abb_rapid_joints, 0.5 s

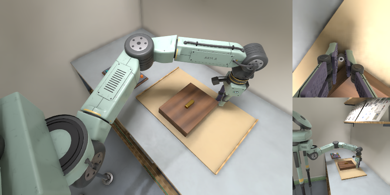R joints -33 102 94 81 -103 -88 0, 811 -80 35, 0 0 -100, -73 -69 1, 12. Torso joints 592. Base. Camera 330 -181 587, 32 48 -81, 81 -59 -3
MoveAbsJ [-32.9,102.0,93.8,80.6,-102.8,-88.3,-0.5], vmax, fine, tool0;
g_MoveTo 11.9;
Set_torso [592.5];
Set_base [0.0,0.0,0.0];

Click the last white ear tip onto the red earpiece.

MoveAbsJ [-37.5,106.4,89.2,82.8,-106.5,-92.7,1.2], vmax, fine, tool0;
g_MoveTo 0.5;
